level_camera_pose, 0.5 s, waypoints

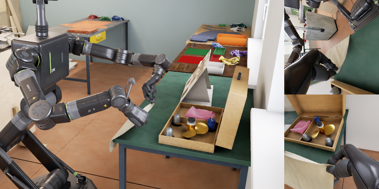R -2 633 1318, -6 70 71, 91 33 -25, 0, tips 15 37 125, 25 47 125, 8 48 126, -10 43 56, -22 42 51. L 67 633 1553, 25 80 -55, 96 -13 24, 0, tips 15 -43 125, 26 -49 125, 8 -50 126, -10 -43 56, -22 -42 51. Base. Camera 1556, 1 36 93, 100 -2 0
R500658579494570571591533475000t500500500i500500500m500500500r500500500l500500500 L517658638525580445596487524000t500500500i500500500m500500500r500500500l500500500 B500500500

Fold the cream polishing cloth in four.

R503659579493570571590535475000t502522492i496492497m497490495l501500500 L520659637527579444596485525000t502481492i495510495m497509494l501501501
